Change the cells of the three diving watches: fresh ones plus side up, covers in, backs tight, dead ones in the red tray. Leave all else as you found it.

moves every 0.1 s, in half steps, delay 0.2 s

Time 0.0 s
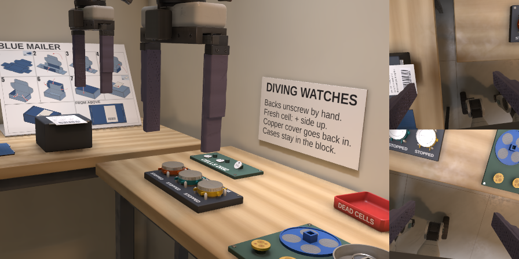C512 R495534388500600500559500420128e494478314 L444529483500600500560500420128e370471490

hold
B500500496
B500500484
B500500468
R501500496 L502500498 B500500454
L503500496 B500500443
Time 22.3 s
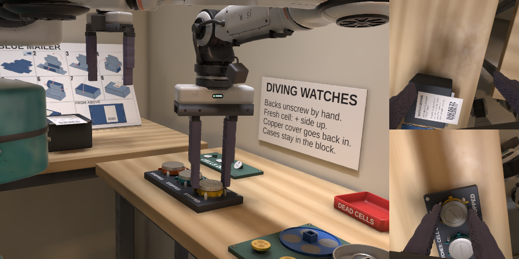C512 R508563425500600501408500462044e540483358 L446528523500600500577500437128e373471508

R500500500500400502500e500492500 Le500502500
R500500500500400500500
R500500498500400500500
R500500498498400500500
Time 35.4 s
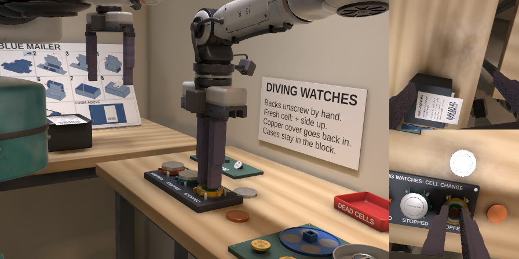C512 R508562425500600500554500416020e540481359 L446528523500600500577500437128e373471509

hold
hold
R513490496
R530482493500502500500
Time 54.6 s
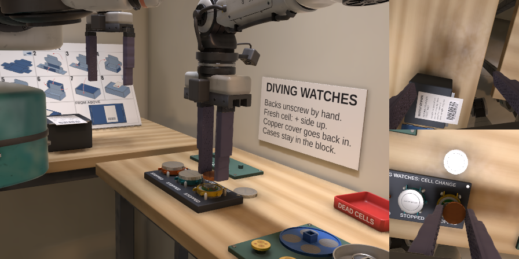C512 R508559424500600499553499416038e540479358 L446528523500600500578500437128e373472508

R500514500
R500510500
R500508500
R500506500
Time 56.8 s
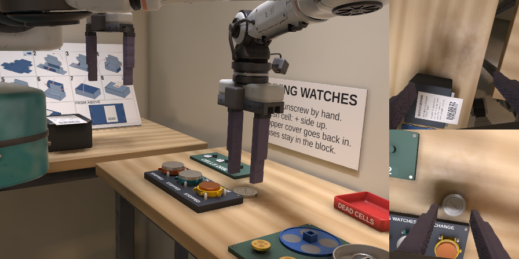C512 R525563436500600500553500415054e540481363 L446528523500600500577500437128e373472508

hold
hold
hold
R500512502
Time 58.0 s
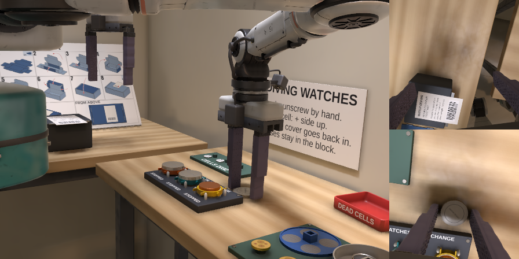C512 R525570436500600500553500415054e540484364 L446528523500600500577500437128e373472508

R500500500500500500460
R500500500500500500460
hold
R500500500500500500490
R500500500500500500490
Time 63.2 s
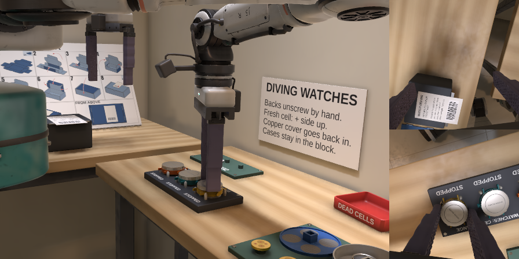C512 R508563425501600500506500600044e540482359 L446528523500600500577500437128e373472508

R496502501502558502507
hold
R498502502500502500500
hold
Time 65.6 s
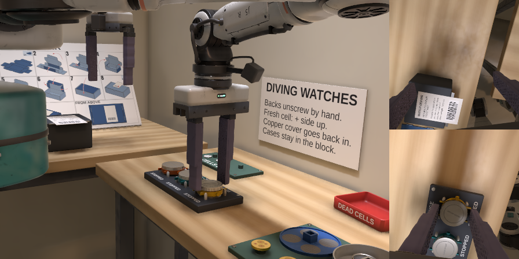C512 R508563425500600500431501428051e540481359 L446528523500600500577500437128e373472508

R500500500500396502500e498494502
R500500500500396500500
R500498500500396500500
R500498500500398500500
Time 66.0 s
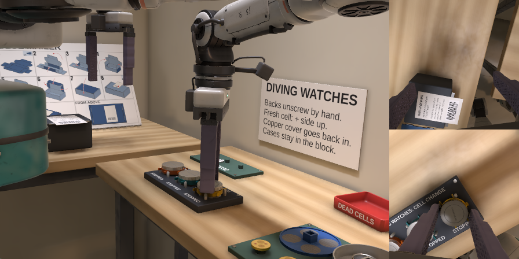C512 R508563425500600500502500400051e540481359 L446529523500600500577500437128e373473508

R500500498500398500500e500494502
R500500500500404500460
R500502500500440500460
R500502500500480500460
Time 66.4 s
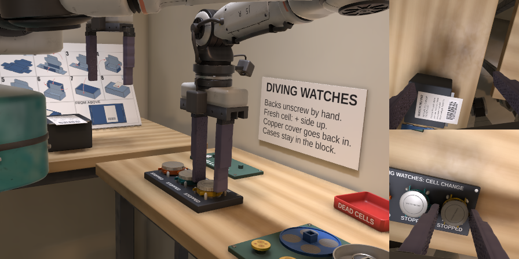C512 R508563425500600500572500431051e540480359 L446528523500600500577500437128e373472508

hold
hold
R498500500500500500490
R498500500500500500490
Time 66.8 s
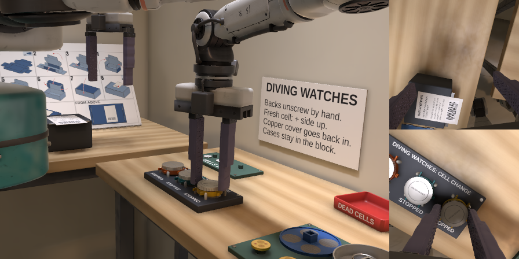C512 R508563425500600500583500444044e540480359 L446528523500600500577500437128e373472508

R498500500500500500490
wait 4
R498500500500544500500
R498500500500588500500
R498500500500602500500e500498502
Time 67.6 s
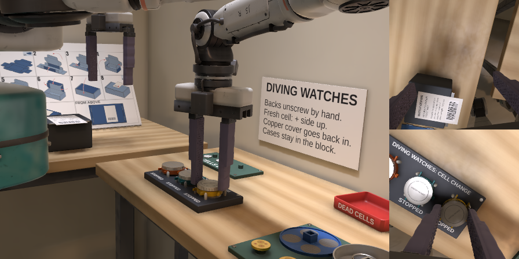C512 R508563425500600500580500441044e540480359 L446528523500600500577500437128e373472508

R498500500500602502500
R498500500500604502500
R498500500502604500500
R498500500502604500500e501498496
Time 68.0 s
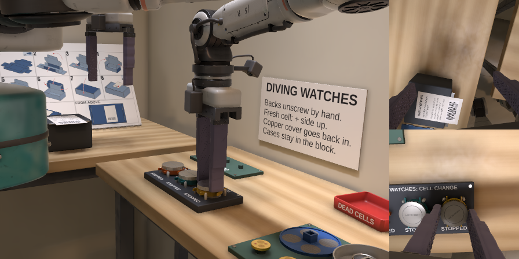C512 R508563425500600500517500401044e540481359 L446528523500600500578500437128e373473508

R498500500500604502500
R498500500500604502500
R498500500500604500500
R498500500500604500500e500500500
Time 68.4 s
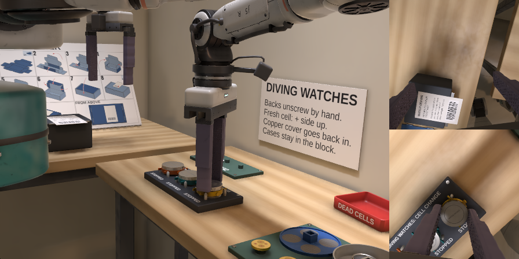C512 R508563425500600500442500419044e540481359 L446528523500600500577500437128e373472508

R498500500500604500500
R498500500502604500500
R498500500502604500500
R498500500500604502500e500498502
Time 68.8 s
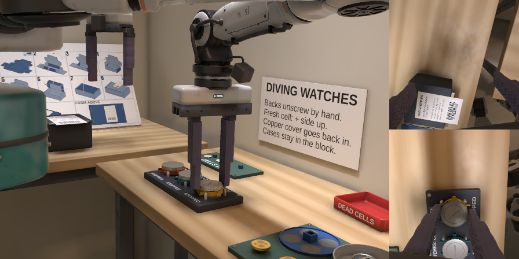C512 R508563425501600500401501484044e540482359 L446528523500600500578500437128e373473508

R498500500500604502500
R498500500500604500500
R498500500502604500500
R498500500502604500500e501496496
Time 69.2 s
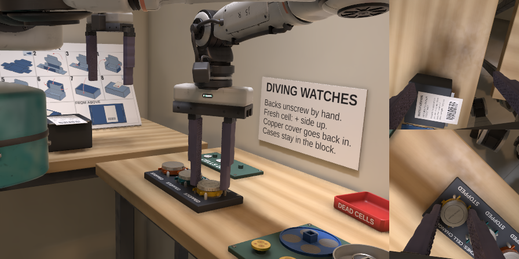C512 R508563425501600500419501559044e540482359 L446528523500600500577500437128e373472508

R498498500500604502500
R498498500500604502500
R498500500500604500500
R498500500500604500500
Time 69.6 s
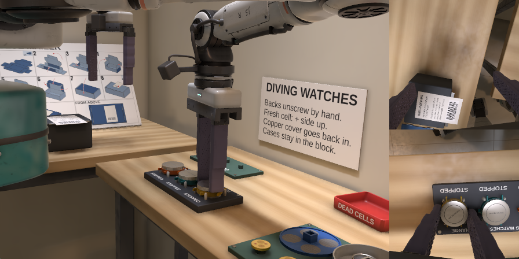C512 R508563425500600500485500599044e540482359 L446528523500600500577500437128e373472508

R498500500500596500510e500496502
R498500500500560502507
hold
hold
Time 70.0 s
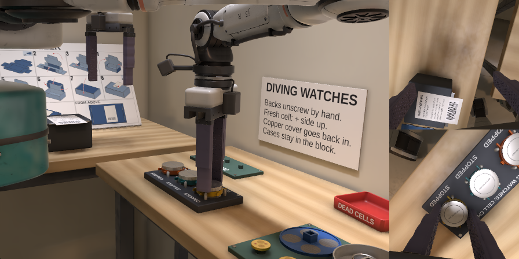C512 R508563425501600500554500584044e540482359 L446529523500600500578500437128e373472508

R498498502500500500500
R500498502
R502500500500492500500
R502500500500454500500
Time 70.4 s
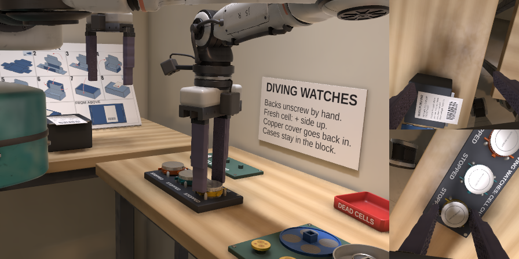C512 R508563425500600500558500582051e540482359 L446528523500600500577500437128e373472508

R500500500500412500500
R500500500500394500500
R500500500500392500500e500496498
R500500500500392500500
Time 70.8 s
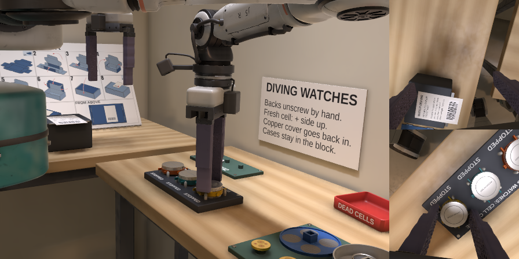C512 R508563425500600500516500599051e540483359 L446528523500600500577500437128e373472508

R500500500500390500500
R500500500500390500500e500496498
R500500500500392500500
R500500500500392500500
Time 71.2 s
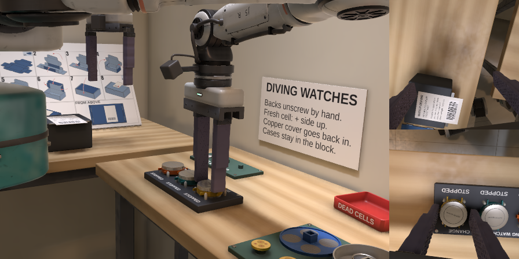C512 R508563425500600500438500578051e540482359 L446528523500600500577500437128e373473508

R500500500500390500500
R500500500500390500500e500492500
R500500500500392500500
R500500500500392500500
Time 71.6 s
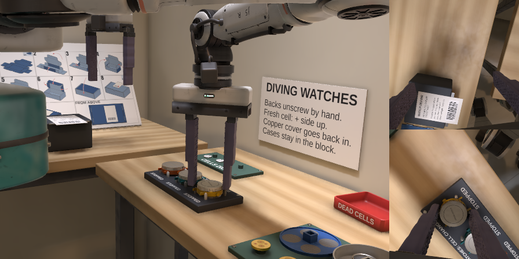C512 R508563425500600500400500507051e540481359 L446528523500600500577500437128e373472508

R500500500498392500500
R500500500498392500500
R500500500500390500500e500494498
R500500500500390500500
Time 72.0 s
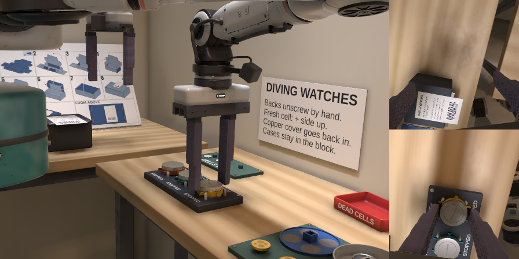C512 R508563425500600500427500431051e540481359 L446528523500600500577500437128e373472508

R500500500500392500500
R500500500500392500500
R500500500498392500500e499496504
R500500500498390500500
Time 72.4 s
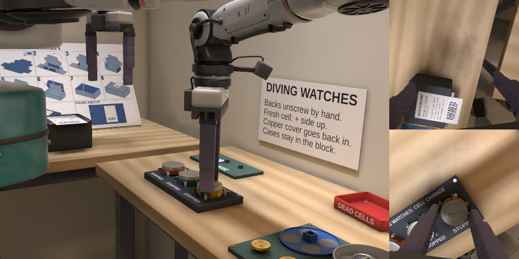C512 R508563425500600500502500400051e540481359 L446528523500600500577500437128e373472508

R502500500500398500460
R500500498500438500460
R500500500500478500460
hold
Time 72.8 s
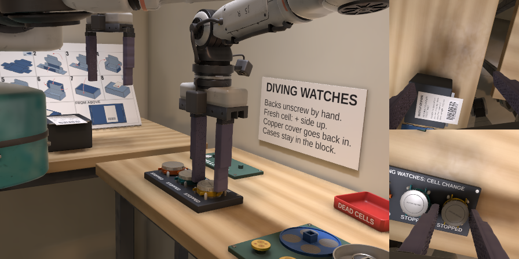C512 R508563425500600500570500429051e540481359 L446528523500600500578500437128e373472508

R500500502500500500460
R500500500500502500490
R500500500500502500490
R500500500500500500490
hold
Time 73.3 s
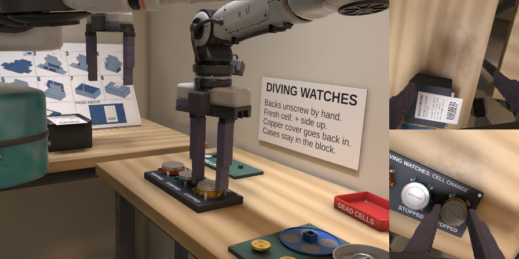C512 R508563425500600500573500432044e540481359 L446528523500600500577500437128e373472508

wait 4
R500500502500546500500e499494504
R500500502500590500500
R500500500500604500500
R498500500502604500500
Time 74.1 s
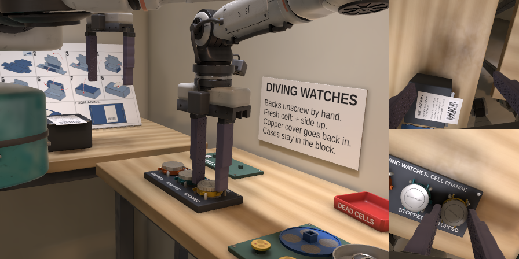C512 R508563425500600500555499416044e540480359 L446528523500600500577500437128e373472508

R500500500502606500500e501500496
R500500500500606500500
R500500500500606500500
R500500500500606500500e500500498
